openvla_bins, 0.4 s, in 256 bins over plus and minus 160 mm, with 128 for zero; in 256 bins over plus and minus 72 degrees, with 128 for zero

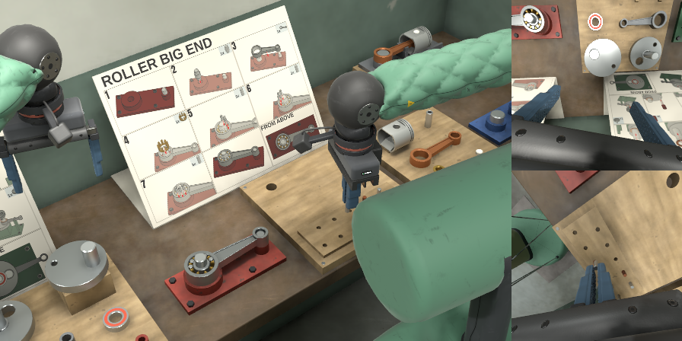R 164 49 1155, 5 75 66, -27 -62 74, 6. L -304 7 1026, 0 75 66, -94 22 -25, 110. Camera 1743, -5 -76 -65

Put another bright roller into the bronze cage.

61 145 106 131 178 172 1 126 129 131 128 128 128 255
